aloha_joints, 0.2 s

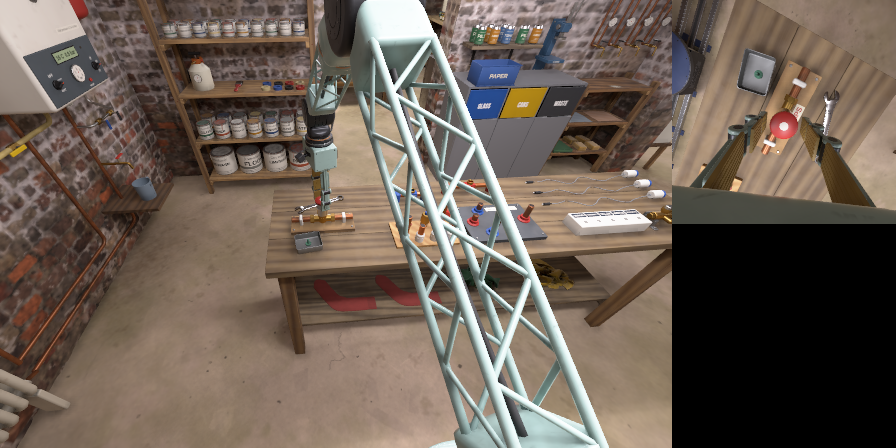R joints -11 53 80 0 47 83, 929 181 138, 0 0 -100, 95 31 0, 68. Torso joints 161. Camera 63 203 815, 73 -7 -68, -9 -100 0
[-0.198, 0.921, 1.405, 0.004, 0.817, 1.446, 0.38, 0.161]

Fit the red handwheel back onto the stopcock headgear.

[-0.198, 0.894, 1.396, 0.004, 0.853, 1.446, 0.61, 0.161]
